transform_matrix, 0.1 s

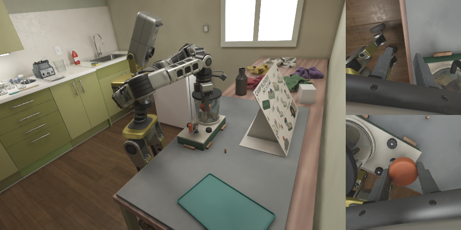R 450 -169 1175, 0 0 -100, 43 -90 0, 46. L 351 204 1128, -1 0 -100, 80 -60 0, 39. Base. Camera 620 -995 1589, -34 82 -47, 94 32 -12
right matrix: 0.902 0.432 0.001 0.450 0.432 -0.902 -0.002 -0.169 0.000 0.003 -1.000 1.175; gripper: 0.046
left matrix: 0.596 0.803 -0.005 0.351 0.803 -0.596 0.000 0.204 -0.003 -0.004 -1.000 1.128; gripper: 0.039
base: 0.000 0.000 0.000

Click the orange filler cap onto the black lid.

right matrix: 0.894 0.448 0.001 0.443 0.448 -0.894 -0.002 -0.121 0.000 0.003 -1.000 1.216; gripper: 0.036
left matrix: 0.596 0.803 -0.005 0.351 0.803 -0.596 0.000 0.204 -0.003 -0.003 -1.000 1.128
